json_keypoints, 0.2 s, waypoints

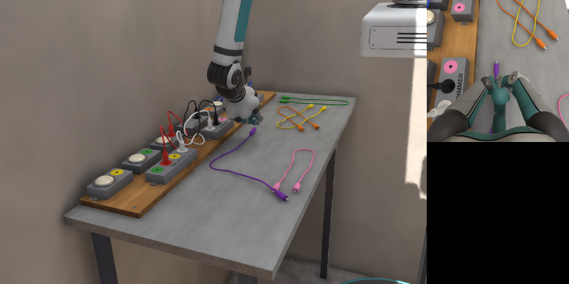R 485 -13 63, 0 -69 -72, -58 59 -56, 23, tips 0 21 115, -5 3 131, 8 12 146, 15 -18 85, -14 -5 146. Base. Camera 78 1074 473, 41 -83 -38, -91 -42 -5
{"arm": {"points": [485.6, 70.3, 149.8, 497.6, -25.3, 75.0, 472.5, 0.1, 51.0], "thumb": [0.0, 20.9, 115.3], "index": [-5.0, 3.2, 131.5], "middle": [8.2, 11.7, 146.2], "ring": [15.3, -17.6, 85.2], "little": [-13.6, -4.7, 146.3]}, "base": [0.0, 0.0, 0.000]}

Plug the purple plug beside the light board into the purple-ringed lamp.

{"arm": {"points": [490.4, 56.3, 121.3, 501.9, -38.9, 46.1, 477.5, -14.3, 22.9], "thumb": [0.0, 21.8, 116.3], "index": [-13.8, 4.0, 122.3], "middle": [8.2, 11.5, 146.2], "ring": [12.3, -16.6, 93.0], "little": [-13.8, -4.7, 146.3]}, "base": [0.2, 0.1, 0.000]}
